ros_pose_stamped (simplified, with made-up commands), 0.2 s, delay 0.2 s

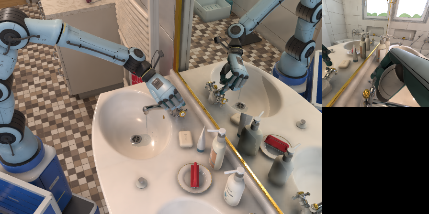R 551 -674 959, 24 -53 -81, -68 -69 24, 0, tips 25 52 96, 21 57 148, 7 52 88, -12 48 79, -26 46 71. Camera -301 -926 1822, 66 26 -71, 38 -93 0
pose: {position: {x: 0.5513, y: -0.6736, z: 0.9591}, orientation: {x: 0.893, y: -0.331, z: 0.216, w: 0.214}}
gripper: {position: 0.0000}
thumb: {thumb_x: 0.0248, thumb_y: 0.0522, thumb_z: 0.0956}
index: {index_x: 0.0206, index_y: 0.0573, index_z: 0.1483}
middle: {middle_x: 0.0069, middle_y: 0.0518, middle_z: 0.0881}
ring: {ring_x: -0.0116, ring_y: 0.0479, ring_z: 0.0788}
little: {little_x: -0.0262, little_y: 0.0460, little_z: 0.0712}

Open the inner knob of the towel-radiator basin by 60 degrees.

pose: {position: {x: 0.5492, y: -0.6710, z: 0.9406}, orientation: {x: 0.893, y: -0.331, z: 0.216, w: 0.214}}
thumb: {thumb_x: 0.0253, thumb_y: 0.0527, thumb_z: 0.0961}
index: {index_x: 0.0202, index_y: 0.0564, index_z: 0.1478}
middle: {middle_x: 0.0069, middle_y: 0.0518, middle_z: 0.0880}
ring: {ring_x: -0.0116, ring_y: 0.0479, ring_z: 0.0789}
little: {little_x: -0.0262, little_y: 0.0460, little_z: 0.0711}
